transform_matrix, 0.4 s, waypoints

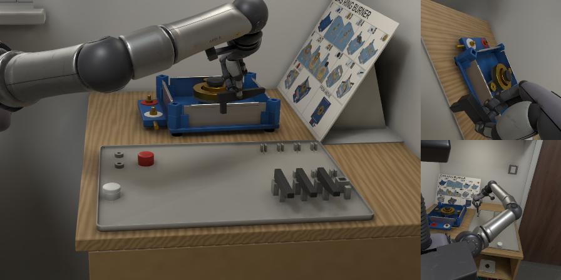R 480 -347 136, 19 -6 -98, 28 96 -1, 7, tips 12 29 104, 20 48 105, 5 48 105, -8 36 47. Base. Camera -393 -1390 549, 57 74 -36, 79 -61 2
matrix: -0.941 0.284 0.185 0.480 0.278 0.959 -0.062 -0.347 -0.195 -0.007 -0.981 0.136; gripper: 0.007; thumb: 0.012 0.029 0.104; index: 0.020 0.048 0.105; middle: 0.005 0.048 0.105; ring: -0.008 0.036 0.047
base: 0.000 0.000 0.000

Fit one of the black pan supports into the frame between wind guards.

matrix: -0.943 -0.279 0.184 0.465 -0.274 0.960 0.051 -0.193 -0.191 -0.002 -0.982 0.143; gripper: 0.000; thumb: 0.013 0.046 0.098; index: 0.018 0.038 0.102; middle: 0.005 0.041 0.101; ring: -0.008 0.035 0.048
